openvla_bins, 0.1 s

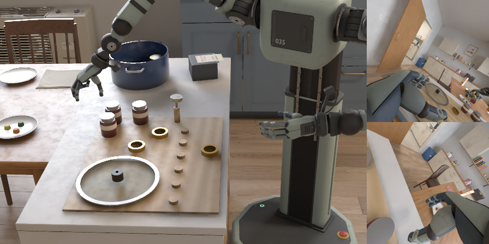R -328 -92 1886, 2 86 51, -96 17 -24, 71, tips 13 -3 104, 20 81 106, 5 81 106, -8 34 55. L 245 -7 1489, -71 -18 68, 69 -38 61, 70, tips 13 2 104, 18 -81 105, 3 -81 105, -11 -82 102. Base. Camera 1792, -5 -87 -49

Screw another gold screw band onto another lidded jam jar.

149 136 123 127 114 120 226 128 128 128 128 128 128 128 128 128 128 128 128 128 128 128 128 128 128 223 128 128 128 128 128 128 128 128 128 128 128 128 128 128 128
